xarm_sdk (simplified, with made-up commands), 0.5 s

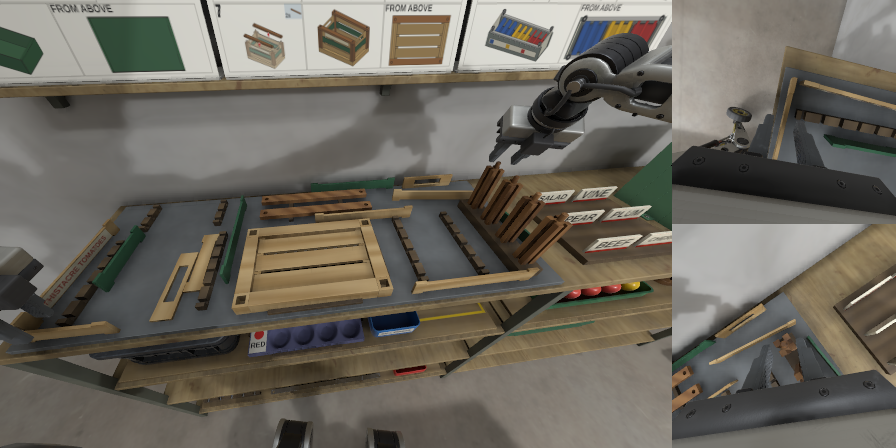R 606 -329 185, 51 -9 -86, -18 -98 0, 34. L 221 486 75, -4 19 -98, 98 19 0, 29. Base. Camera 121 7 426, 71 6 -70, 8 -100 0
right.set_servo_cartesian([606.4, -328.9, 185.1, -179.7, -31.0, -10.3])
right.set_gripper_position(260)
left.set_servo_cartesian([220.7, 486.4, 75.4, 179.9, -11.1, 101.1])
left.set_gripper_position(225)
base.move(0.0, 0.0, 0.0)

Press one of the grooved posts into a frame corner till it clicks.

right.set_servo_cartesian([612.0, -328.4, 166.8, -179.5, -31.0, -10.6])
left.set_servo_cartesian([220.8, 486.4, 75.3, 179.9, -11.1, 101.1])
